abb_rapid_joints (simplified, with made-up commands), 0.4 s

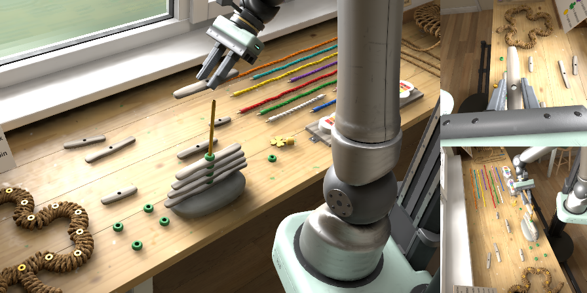R joints 64 11 -24 119 45 77 47, 209 -343 1063, 62 28 -73, 41 -91 0, 24. Torso joints 503. Base. Camera 449 481 1617, -24 -72 -65, -96 26 7
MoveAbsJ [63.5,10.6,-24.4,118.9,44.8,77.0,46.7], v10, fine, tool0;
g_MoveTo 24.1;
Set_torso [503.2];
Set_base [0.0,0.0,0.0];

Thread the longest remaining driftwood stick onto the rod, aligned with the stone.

MoveAbsJ [62.6,5.8,-24.6,125.3,43.6,74.5,46.5], v100, fine, tool0;
g_MoveTo 0.0;
Set_base [-0.1,-0.2,0.0];
